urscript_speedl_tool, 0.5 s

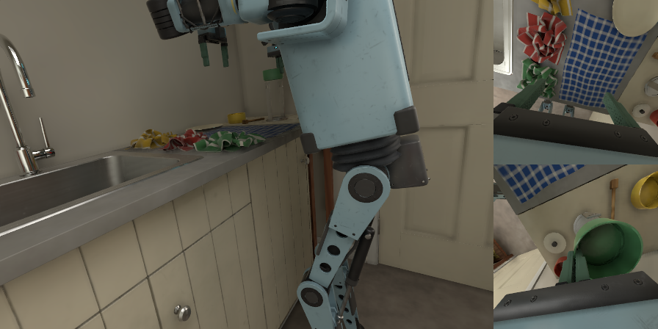R 181 -87 1355, 0 100 -1, -74 1 67, 3. L -98 -121 1013, 0 100 0, 50 0 87, 110. Base. Camera 1064, -3 26 96, 99 12 0

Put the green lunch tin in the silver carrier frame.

speedl(in_tool([-0.001, 0.000, 0.026, 0.00, 0.00, 0.00]), a=5) # right
rq_move(255) # right
speedl(in_tool([0.000, 0.000, 0.000, 0.00, 0.00, 0.00]), a=5) # left
rq_move(0) # left
set_base([0.000, 0.000, 0.000])
